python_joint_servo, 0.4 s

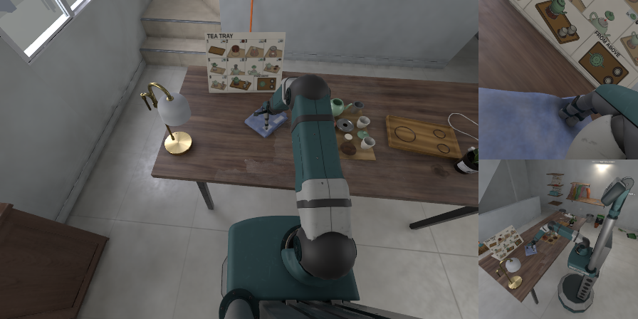R joints -2 66 78 0 0, 732 36 24, -2 0 -100, 100 3 -2, 96, tips 16 -12 123, 21 106 124, 4 107 125. Torso joints 663. Base. Head 0 60. Camera 7 174 848, 50 0 -87, 0 -100 0
arm.servo_j([-0.030, 1.152, 1.361, 0.007, 0.003])
arm.gripper.move(0.096)
arm.move_thumb(0.016, -0.012, 0.123)
arm.move_index(0.021, 0.106, 0.124)
arm.move_middle(0.004, 0.107, 0.125)
torso.move(0.663)
base.move(0.000, 0.000, 0.000)
head.move(0.002, 1.047)

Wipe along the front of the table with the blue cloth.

arm.servo_j([0.080, 1.083, 1.539, -0.090, -0.001])
arm.move_thumb(0.015, -0.012, 0.123)
arm.move_index(0.021, 0.105, 0.124)
arm.move_middle(0.003, 0.106, 0.126)
